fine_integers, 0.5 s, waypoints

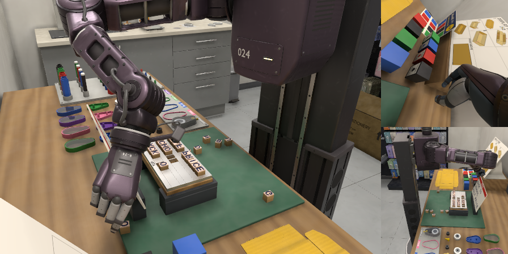R 468 21 133, 23 -21 -95, 61 79 -3, 13, tips 13 22 105, 12 58 106, 5 36 63, -8 34 56, -18 33 50. Base. Camera 610 380 491, -57 -68 -46, -77 64 0
46815,2116,13312,9155,26950,-1809,1268,1274,2163,10480,1230,5753,10589,548,3630,6262,-827,3404,5575,-1826,3280,4977,0,0,0

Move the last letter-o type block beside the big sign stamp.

46237,-39,14534,8053,30909,-1126,1264,1288,2165,10484,1304,5809,10581,544,3633,6274,-828,3407,5589,-1790,3289,4938,-14,14,0
